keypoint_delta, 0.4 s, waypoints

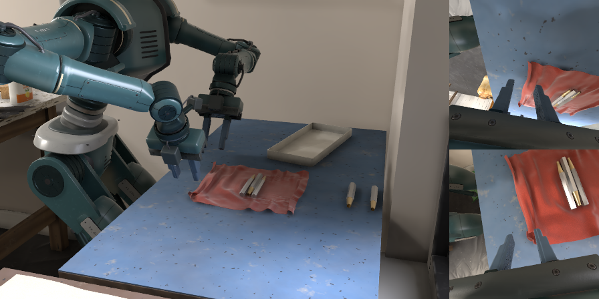R -78 416 1077, 16 87 48, 95 0 -31, 36. L -25 415 1279, -16 85 -49, 96 1 -29, 36. Base. Camera 475, 0 32 95, 100 -1 0

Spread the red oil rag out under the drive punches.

R511527508497518461479518467 L500540500492499502507499498 B500500500
